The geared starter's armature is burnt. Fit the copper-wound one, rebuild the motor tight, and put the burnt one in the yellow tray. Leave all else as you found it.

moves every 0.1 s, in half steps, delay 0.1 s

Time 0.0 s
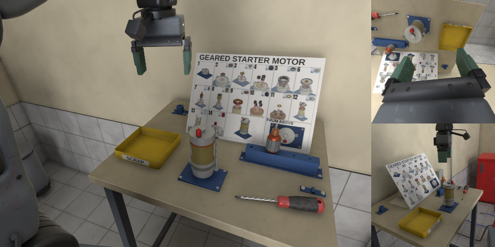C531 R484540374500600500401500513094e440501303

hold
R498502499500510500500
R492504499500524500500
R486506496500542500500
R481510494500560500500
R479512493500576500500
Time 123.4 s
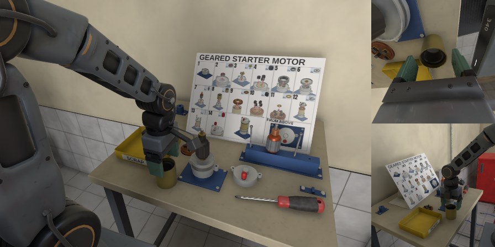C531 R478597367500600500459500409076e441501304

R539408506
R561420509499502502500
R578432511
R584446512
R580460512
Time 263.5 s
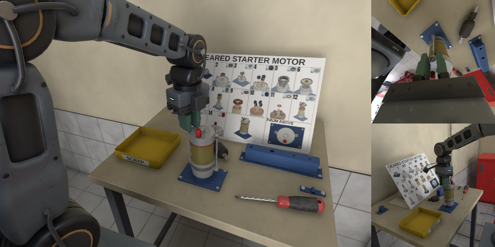C531 R496579377500600500563500578017e448502313

R500500500500382500500
R500498500502384501500
R500498500499384502500
R502500501500384500500
R502502501500382500500
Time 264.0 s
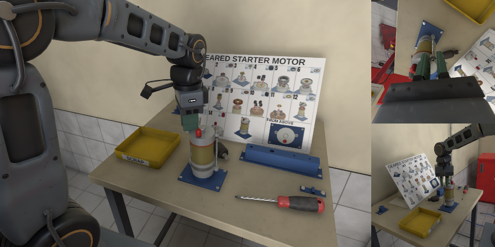C531 R496579377500600500461500592017e448502313

R501500498500382500500
R500500500500384500500
R500500500500384500500
R500500500500382500500
R500500500500384500500
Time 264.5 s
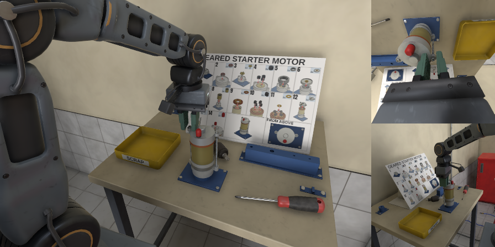C531 R496579377500600500400500508017e448502313

R500500500500384500500
R500500500500382500500
R500500500500382500500
R500498500500384500500
R500498500500384500500
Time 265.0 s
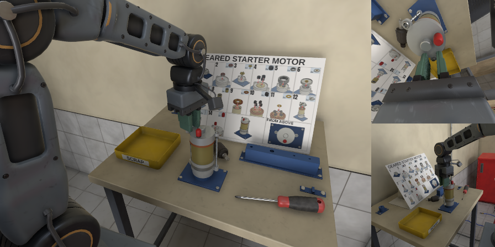C531 R496579377500600500446500416017e448502313

R500500500500384500500
R500500500500382500500
R500500500500382500500
R500500500500410500500
R500500500500456500500
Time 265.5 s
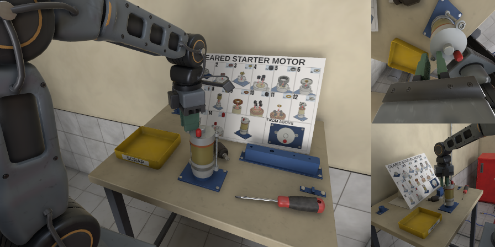C531 R496579377500600500543500410017e448502313

hold
hold
R500500500500500500483
hold
hold
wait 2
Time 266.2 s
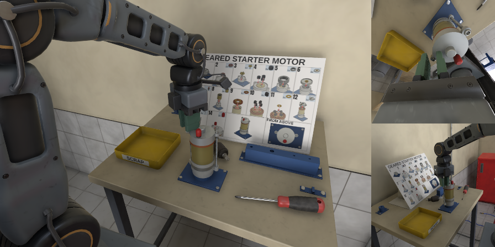C531 R496579377500600500548500412009e448502313

hold
R499500502500508500500
R499500502500548500500
R499500502500592500500
R499500502500614500500
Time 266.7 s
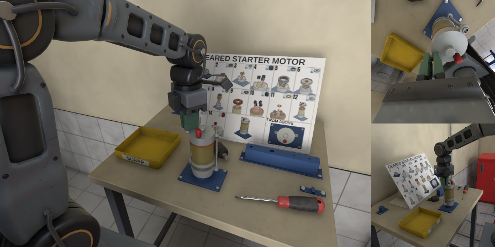C531 R496579376500600500526500403007e448502313

R499500502500618500500
R499500502500618500500
R499500502500618500500
R499500502500618500500
R499500502500618500500
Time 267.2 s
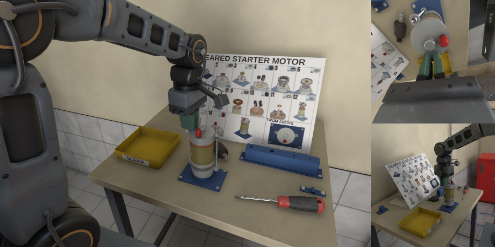C531 R496579376500600500427500431007e448502313

R499500502500618500500
R499500502500618500500
R499500502500618500500
R499500502500618500500
R499500502500618500500
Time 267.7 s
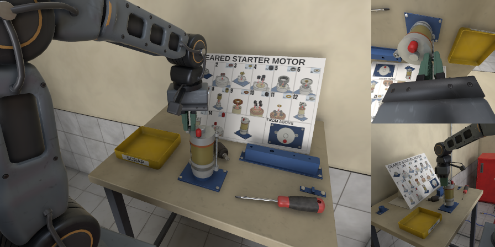C531 R496579376499600500405499532007e448502313

R499500502500618500500
R499500502500618500500
R499500502500618500500
R499500502500618500500
R499500502500618500500
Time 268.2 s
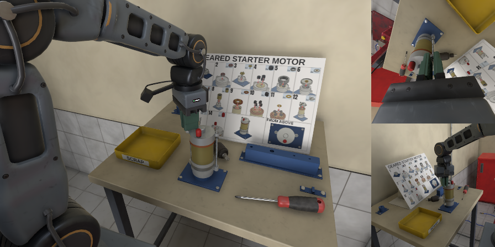C531 R496579376499600500484500599007e448502313

R499500502500618500500
R499500502500618500500
R499500502500618500500
R499500502500618500500
R499500502500620500500
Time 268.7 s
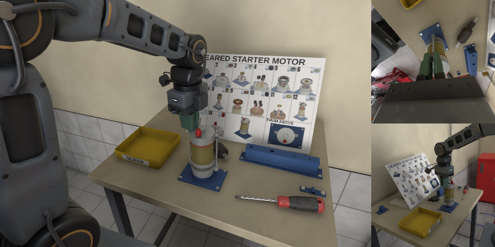C531 R496579376499600500580500561007e448502313

R500500500500618500500
R500500500500618500500
R499500502500610500500
R499500502499570502500
R499500502499526502500
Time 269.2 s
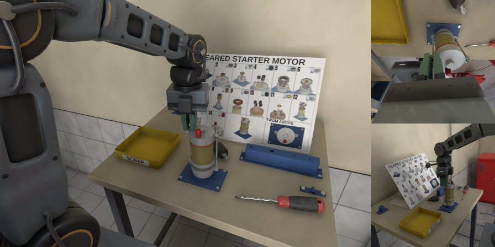C531 R496579377500600500593500464007e448502313

hold
hold
R500500500500500500510
hold
hold
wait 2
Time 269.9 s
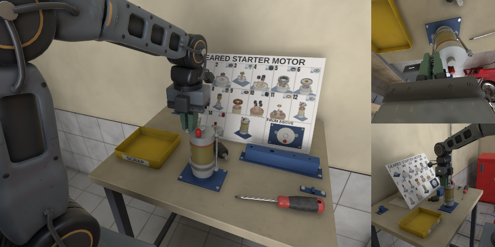C531 R496579377499600500591501459010e448502313

hold
R500496500
R500478500500498500500
R500458500500492500500
R505454498500466500500
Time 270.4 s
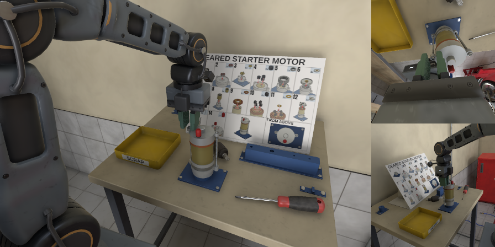C531 R496576377499600500592501460017e447502312

R510460496500438500500
R514478493500416500500
R514492493500402500500
R516500494500396500500
R516500494500396500500
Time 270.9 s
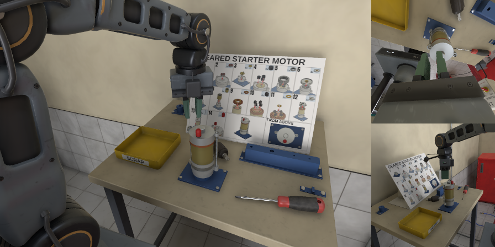C531 R499569375499600500596501527017e447502311

R516500494500396500500
R514500493500396500500
R514500493500396500500
R517500492500394500500
R516500494500394500500
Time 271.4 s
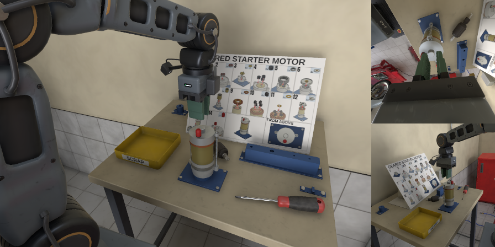C531 R503569373500600500532500595017e448502312

R516500494500396500500
R514500493500396500500
R514500493499396502500
R516500494499396502500
R516500494500396500500
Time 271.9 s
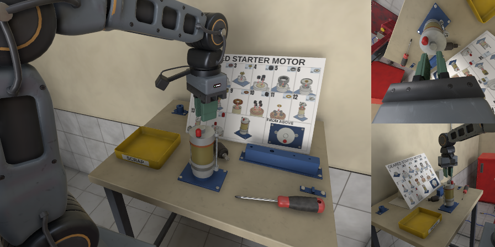C531 R507569371499600500440500580017e450502312

R515500491500396500500
R514500493500396500500
R516500494500396500500
R516504494502400501500
R511522494500416500500
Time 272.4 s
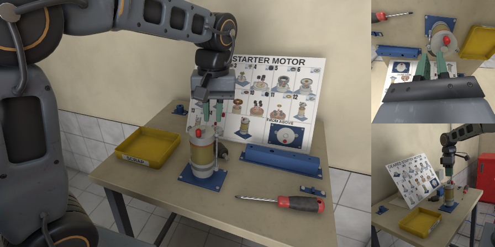C531 R512569370499600500400499497017e451502313

R508542497500438500500
R505548498500466500500
R503540499500488500500
R500520500
R500506500
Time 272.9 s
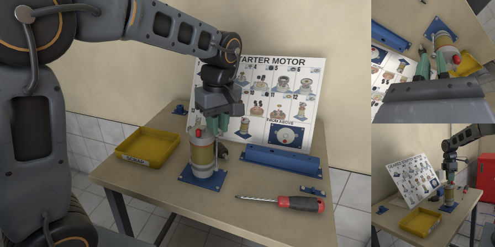C531 R513579369499600500409499459017e454503315

hold
hold
R500500500500500500483
hold
hold
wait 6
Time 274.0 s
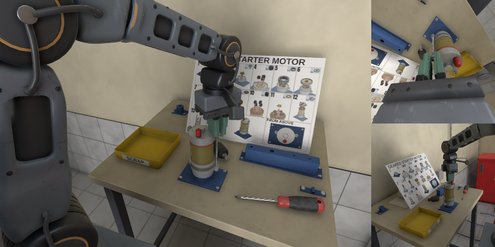C531 R513579369499600500409499459008e454503315

hold
R500500500500508500500
R500500500500546500500
R500500500500588500500
R500500500500608500500
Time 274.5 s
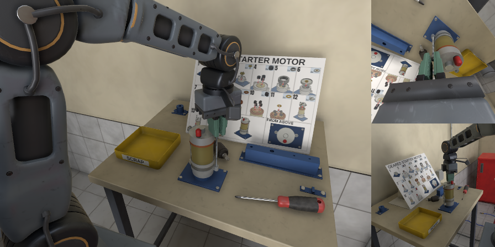C531 R513579369499600500402499481008e454503315

R500500500500612500500
R500500500500612500500
R500500500500612500500
R500500500500612500500
R500500500500612500500
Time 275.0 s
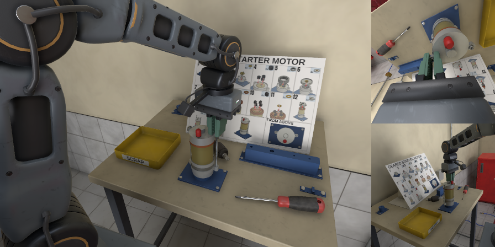C531 R513579369499600500434499575008e454503315

R500500500500614500500
R500500500500614500500
R500500500500612500500
R500500500500612500500
R500500500500612500500
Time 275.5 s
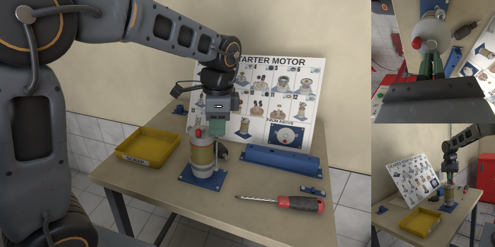C531 R513579369500600500531500595008e453503315

R500500500500612500500
R500500500500612500500
R500500500500614500500
R500500500500614500500
R500500500500614500500
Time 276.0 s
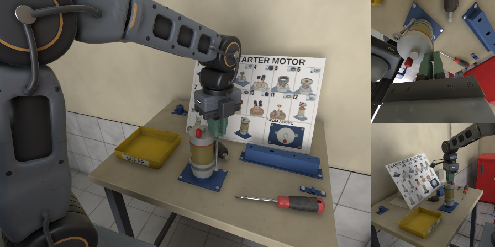C531 R513579369500600500598500521008e453503315

R500502500500612500500
R500502500500606500500
R500502500500568500500
hold
hold
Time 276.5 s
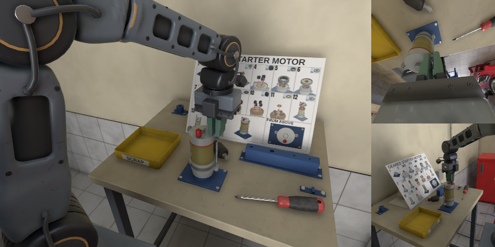C531 R513579369500600501582500443007e453503315

hold
R500502500499500502519
hold
hold
hold
R500500500
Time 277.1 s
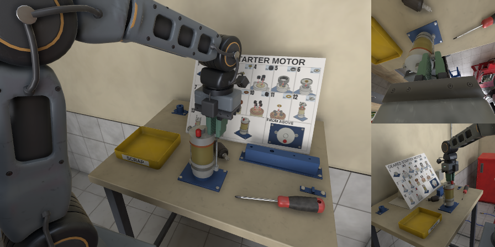C531 R513579369499600500582501443021e454503315

hold
R498486499
R498464499
R482452497501492498500
R455458489500480500500
